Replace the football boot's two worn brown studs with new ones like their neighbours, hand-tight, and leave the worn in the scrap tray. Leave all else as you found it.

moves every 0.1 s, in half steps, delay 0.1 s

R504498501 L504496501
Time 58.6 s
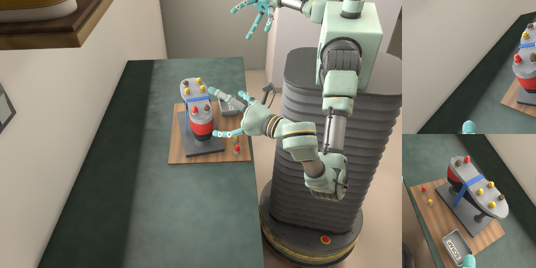C540 R537625550441550437432512573142t500418647i571541647m429541647e568629648 L506636438427507568568502573142t500582647i571459647m429459647e583691411

B500503504
B499512515
L501498499 B498524530
B497536544
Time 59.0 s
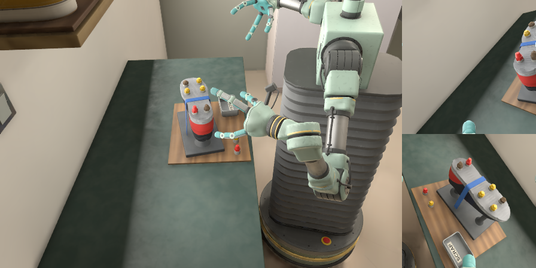C540 R536625547443549435430512571142t500418647i571541647m429541647e566629646 L509635434425507566566502575142t500582647i571459647m429459647e584691409

B496546556
B495553565
B494557571
B494559573
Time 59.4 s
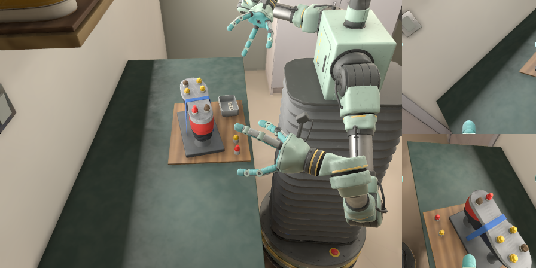C540 R531625516452550428421512560142t500418647i571541647m429541647e545628617 L519636400417507555555501583142t500582647i571459647m429459647e600691386

L507494507 B494558572
R504496507 B494554567
B495547559
B496539548
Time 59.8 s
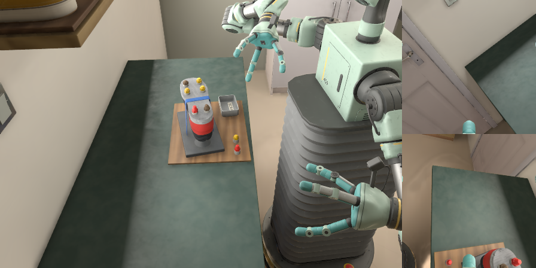C540 R532625472468550420410512543142t500418647i571541647m429541647e525628576 L545636357407507537537501593142t500582647i571459647m429459647e626691360

B498528535
B499516520
hold
hold
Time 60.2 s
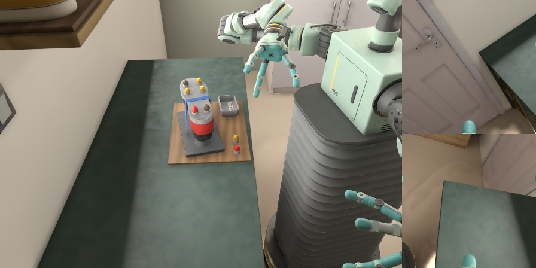C540 R537625449477550417406512533142t500418647i571541647m429541647e519629554 L562636336404507527527501596142t500582647i571459647m429459647e641691349

hold
hold
hold
hold
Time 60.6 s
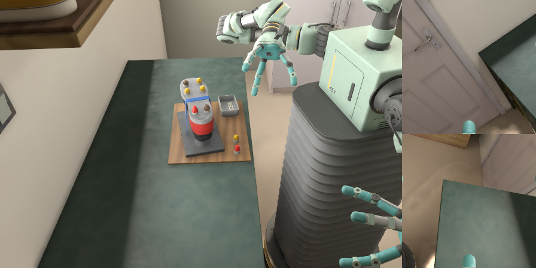C540 R536625452477550416406512533142t500418647i571541647m429541647e519629553 L561635338404507527527502596142t500582647i571459647m429459647e641691349

hold
hold
hold
hold
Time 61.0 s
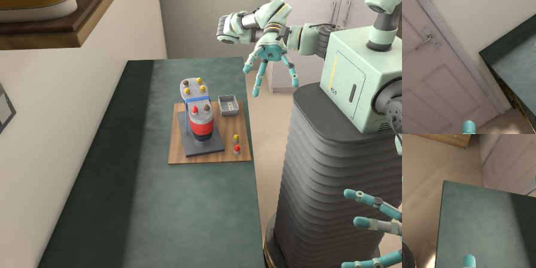C540 R536625450477550416406512533142t500418647i571541647m429541647e518629552 L562636337404507527527501596142t500582647i571459647m429459647e642691349

hold
hold
R493500507506502497500t500503500i497498500m503498500
R485504516510502493500t500512500i490494500m510494500
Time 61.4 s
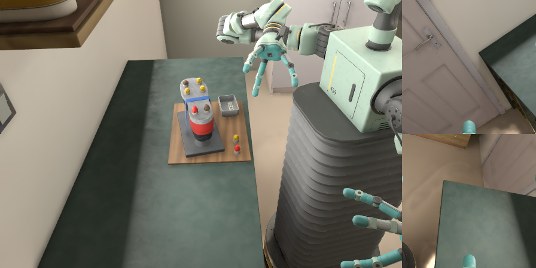C540 R536625451477550416406512533142t500418647i571541647m429541647e518629552 L561636337404507527527502596142t500582647i571459647m429459647e642691349

R473508524515504490500i490494500m510494500
R468510530518506487500t500510499i491495499m509495499
R459512536522508486500t500507499i491495499m509495499
R454514541525510483500t500506500i490495500m510495500
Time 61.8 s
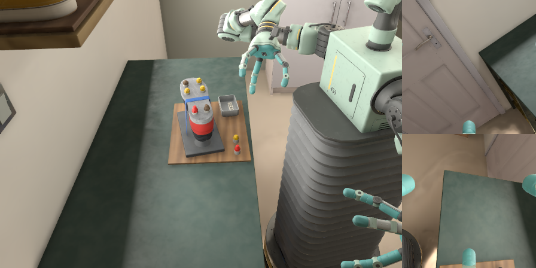C540 R532627454478558422408514536120t500432646i559534647m441534647e519627555 L561636337404507527527502596142t500582647i571459647m429459647e642691349

R450516549528512483500t500505500i489494500m511494500
R447518554528512480500t500506500i489494500m511494500
R443518559528514480500t500507500i490494500m510494500
R443520561528516480500t500508500i490494500m510494500
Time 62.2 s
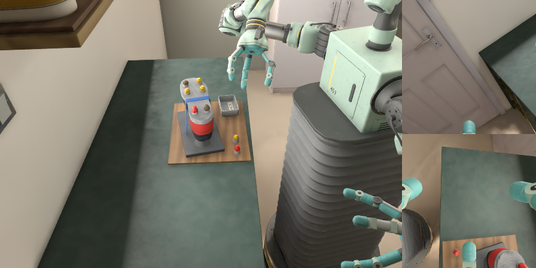C540 R523630462480571433412517544096t500439646i546527646m454527646e521624559 L561636337404507527527502596142t500582647i571459647m429459647e642691349

R441522566527516481500t500509500i490494500m510494500
R441522568527518481500t500509500i490494500m510494500
R441522571525520480500t500509500i490494500m510494500
R440524573525520480500t500511500i490494500m510494500
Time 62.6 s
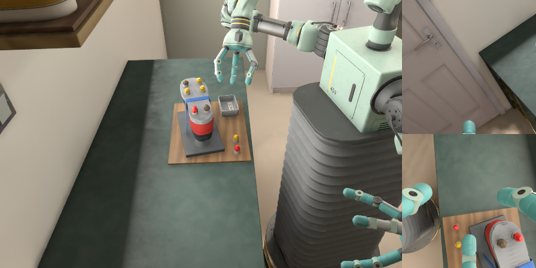C540 R515634471483581444418519553074t500448646i536521647m464521647e524621564 L561636337404507527527502596142t500582647i571459647m429459647e642691349

R440526576525522480500t500512500i490494500m510494500
R440526578524522481500t500512500i490494500m510494500
R439526583522524483500t500512500i496497500m504497500
R441528585522524483500t500512500i495497500m505497500
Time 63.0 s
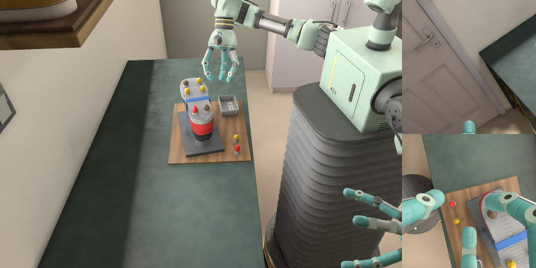C540 R504639484488591460428520567044t500464647i523513647m477513647e527618568 L561636337404507527527502596142t500582647i571459647m429459647e642691349

R443530587522526486500t500511500
R443530587522526486500t500507497i488493495m512493495
R443530587521526487500t500502500i499500500m501500500
R444532588520526486500t500507498i491495496m509495496
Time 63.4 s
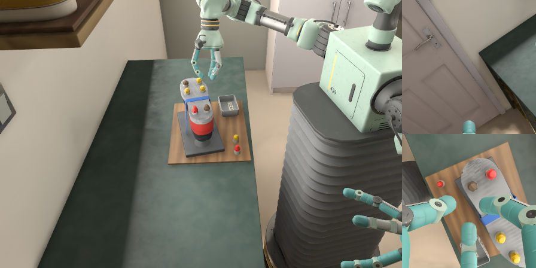C540 R494644498492596473440517578024t500476645i516509645m484509645e529616572 L561636337404507527527502596142t500582647i571459647m429459647e642691349

R446534590518528487500t500515494i484491491m516491491
R449534590517528489500t500499501i502501501m498501501
R451536590518528490500t500495503i509505504m491505504
R451538590517528491500
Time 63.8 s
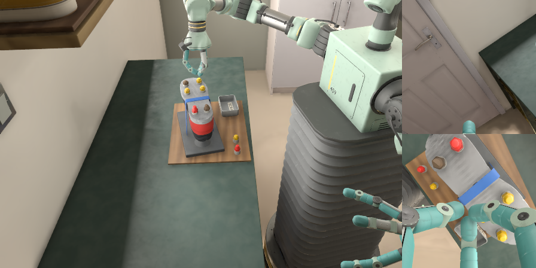C540 R485650513496598483454513588011t500482644i510506642m490506642e531614574 L561636337404507527527502596142t500582647i571459647m429459647e642691349

R453540588518528493500
R454542587517528494500
R461542580516528496500
R467540574513526496500e497516500
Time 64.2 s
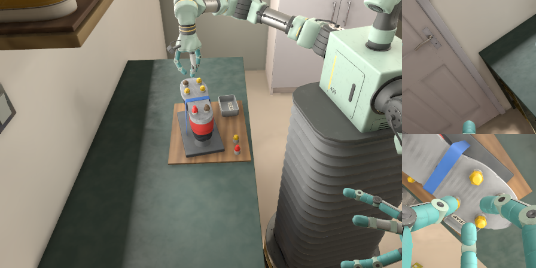C540 R477657527499600493469506595029t500477647i519511646m481511646e531615574 L561636337404507527527502596142t500582647i571459647m429459647e642691349

R474536561511522497500e496520499
R479530550510518498500
R489520531
R496510516
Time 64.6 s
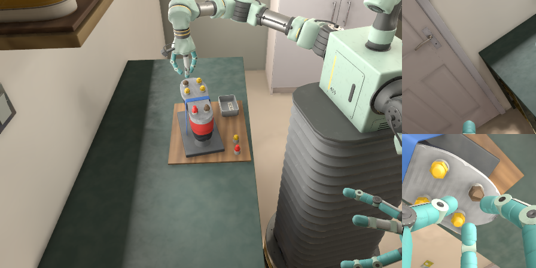C540 R473663537500600499481501598029t500477647i519511646m481511646e531617575 L561636337404507527527502596142t500582647i571459647m429459647e642692349

R500502506
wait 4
R503496503
R504496501
hold
R504496501
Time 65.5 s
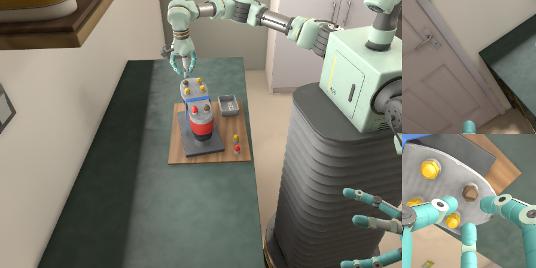C540 R472664538500600500482500598029t500477647i519511646m481511646e531618575 L561636337404507527527502596142t500582647i571459647m429459647e642692349

hold
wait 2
R499512501
R499526501
R497542500
